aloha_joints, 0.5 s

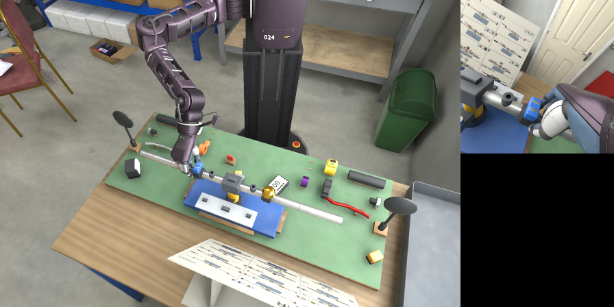R joints 97 52 -109 90 58 -54 86, 612 -259 1003, 11 21 -97, 88 -47 0, 11, tips 8 23 104, 12 57 105, 5 37 62, -8 34 56, -18 33 50. Torso joints 705. Base. Camera 1082 -99 1725, -59 -7 -80, -5 100 -5
[1.690, 0.900, -1.900, 1.578, 1.018, -0.944, 1.498, 0.13, 0.008, 0.023, 0.104, 0.012, 0.057, 0.105, 0.005, 0.037, 0.062, -0.008, 0.034, 0.056, -0.018, 0.033, 0.050, 0.705, 0.000, 0.000, 0.000]

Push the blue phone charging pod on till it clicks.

[1.688, 0.906, -1.895, 1.577, 1.031, -0.924, 1.474, 0.10, 0.026, 0.023, 0.104, 0.013, 0.051, 0.104, 0.005, 0.037, 0.062, -0.008, 0.034, 0.055, -0.018, 0.033, 0.050, 0.705, 0.000, 0.000, 0.000]
